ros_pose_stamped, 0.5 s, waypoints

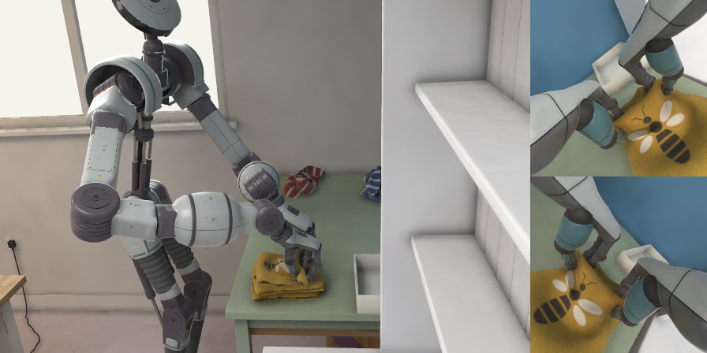R 604 -324 845, 0 -1 -100, 81 59 -1, 4, tips 21 38 154, 30 63 155, 7 60 154. L 563 -204 848, 0 0 -100, -100 -3 0, 6, tips 22 -39 154, 34 -65 154, 6 -65 155. Base. Camera 907 -1690 1685, -26 90 -35, 96 26 -7
right_pose: {position: {x: 0.6035, y: -0.3239, z: 0.8447}, orientation: {x: 0.454, y: 0.891, z: -0.005, w: 0.001}}
right_gripper: {position: 0.0036}
right_thumb: {thumb_x: 0.0208, thumb_y: 0.0375, thumb_z: 0.1536}
right_index: {index_x: 0.0301, index_y: 0.0625, index_z: 0.1549}
right_middle: {middle_x: 0.0067, middle_y: 0.0604, middle_z: 0.1545}
left_pose: {position: {x: 0.5626, y: -0.2039, z: 0.8476}, orientation: {x: 0.717, y: -0.697, z: -0.002, w: 0.001}}
left_gripper: {position: 0.0064}
left_thumb: {thumb_x: 0.0223, thumb_y: -0.0385, thumb_z: 0.1538}
left_index: {index_x: 0.0344, index_y: -0.0653, index_z: 0.1545}
left_middle: {middle_x: 0.0056, middle_y: -0.0654, middle_z: 0.1547}
base: {forward: 0.0000, left: 0.0000, turn_left: 0.000}

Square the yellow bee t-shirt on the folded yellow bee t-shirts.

right_pose: {position: {x: 0.6099, y: -0.3222, z: 0.8516}, orientation: {x: 0.453, y: 0.891, z: 0.013, w: 0.016}}
right_gripper: {position: 0.0006}
right_thumb: {thumb_x: 0.0245, thumb_y: 0.0730, thumb_z: 0.1408}
right_index: {index_x: 0.0283, index_y: 0.0398, index_z: 0.1450}
right_middle: {middle_x: 0.0070, middle_y: 0.0501, middle_z: 0.1489}
left_pose: {position: {x: 0.5692, y: -0.2024, z: 0.8558}, orientation: {x: 0.717, y: -0.697, z: 0.013, w: -0.018}}
left_gripper: {position: 0.0000}
left_thumb: {thumb_x: 0.0252, thumb_y: -0.0735, thumb_z: 0.1407}
left_index: {index_x: 0.0290, index_y: -0.0472, index_z: 0.1463}
left_middle: {middle_x: 0.0066, middle_y: -0.0534, middle_z: 0.1486}
